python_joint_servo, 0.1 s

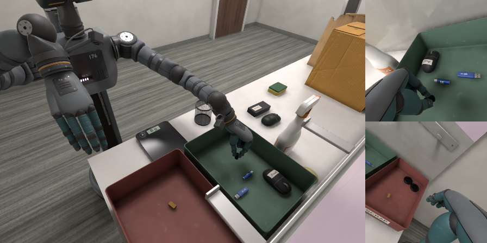R joints 110 32 -75 91 -104 96 -123, 503 -94 309, 0 0 -100, 100 0 0, 96, tips 15 -12 123, 21 106 124, 4 106 125, -13 107 122, -28 104 102. L joints 67 30 -46 50 31 -69 56, 657 311 66, 11 -13 -98, -76 -65 0, 0, tips 14 -40 125, 16 -57 127, 6 -44 67, -10 -41 59, -21 -40 53. Torso joints 616. Camera 884 -110 634, -59 43 -68, 59 81 1
right.servo_j([1.925, 0.556, -1.305, 1.592, -1.820, 1.681, -2.152])
right.gripper.move(0.096)
right.move_thumb(0.015, -0.012, 0.123)
right.move_index(0.021, 0.106, 0.124)
right.move_middle(0.004, 0.106, 0.125)
right.move_ring(-0.013, 0.107, 0.122)
right.move_little(-0.028, 0.104, 0.102)
left.servo_j([1.176, 0.518, -0.807, 0.873, 0.537, -1.201, 0.970])
left.gripper.move(0.000)
left.move_thumb(0.014, -0.040, 0.125)
left.move_index(0.016, -0.057, 0.127)
left.move_middle(0.006, -0.044, 0.067)
left.move_ring(-0.010, -0.041, 0.059)
left.move_little(-0.021, -0.040, 0.053)
torso.move(0.616)

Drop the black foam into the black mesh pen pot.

right.servo_j([1.925, 0.557, -1.305, 1.593, -1.819, 1.681, -2.152])
left.servo_j([1.177, 0.570, -0.793, 0.986, 0.552, -1.284, 0.970])
left.move_thumb(0.015, -0.049, 0.123)
left.move_index(0.017, -0.047, 0.124)
left.move_ring(-0.010, -0.041, 0.060)
left.move_little(-0.021, -0.040, 0.054)
